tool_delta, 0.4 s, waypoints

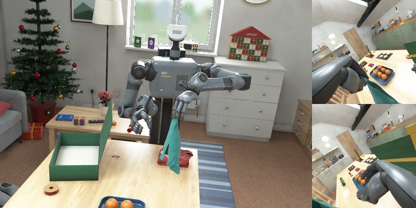R -8 651 1465, 50 37 -78, -84 1 -53, 31, tips 17 23 124, 26 71 125, 6 71 124, -15 71 121. L 140 547 1387, -25 94 -25, 42 33 85, 0, tips 15 -46 120, 24 -54 124, 6 -55 124, -13 -49 121. Base. Camera 917, 2 34 94, 100 -7 0

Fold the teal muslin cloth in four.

R473500500500510500501t500500500i500499500m500500500r500499500 L500500500t506480489i499516493m500509496r500500500 B500500500
